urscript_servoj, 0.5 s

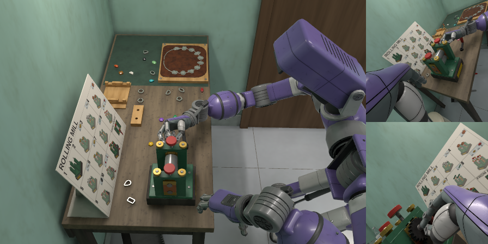R joints 62 31 -32 85 138 -29 -17, 606 -47 138, 1 100 0, 97 -1 26, 1, tips 9 43 120, 21 44 118, 7 73 128, -10 43 55. L joints 133 84 -72 113 107 -78 -7, 448 308 273, 0 0 -100, -77 64 0, 96, tips 15 12 123, 21 -106 124, 4 -106 125, -13 -107 122. Torso joints 317. Base. Camera 539 722 1095, 2 -67 -74, -100 -3 -1
servoj([1.0801, 0.5462, -0.5606, 1.4883, 2.4158, -0.5101, -0.2905]) # right
rq_move(252) # right
set_thumb([0.009, 0.043, 0.120]) # right
set_index([0.021, 0.044, 0.118]) # right
set_middle([0.007, 0.073, 0.128]) # right
set_ring([-0.010, 0.043, 0.055]) # right
servoj([2.3229, 1.4670, -1.2529, 1.9699, 1.8741, -1.3644, -0.1275]) # left
rq_move(0) # left
set_thumb([0.015, 0.012, 0.123]) # left
set_index([0.021, -0.106, 0.124]) # left
set_middle([0.004, -0.106, 0.125]) # left
set_ring([-0.013, -0.107, 0.122]) # left
set_torso([0.317])
set_base([0.000, 0.000, 0.0000])

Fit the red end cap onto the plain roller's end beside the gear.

servoj([1.0728, 0.5566, -0.5453, 1.4886, 2.4213, -0.5352, -0.2881]) # right
rq_move(255) # right
set_thumb([0.022, 0.071, 0.105]) # right
set_index([0.022, 0.051, 0.122]) # right
set_middle([0.004, 0.035, 0.106]) # right
set_ring([-0.010, 0.043, 0.056]) # right
servoj([2.3232, 1.4666, -1.2529, 1.9708, 1.8735, -1.3644, -0.1262]) # left
set_base([0.000, 0.000, 0.0007])
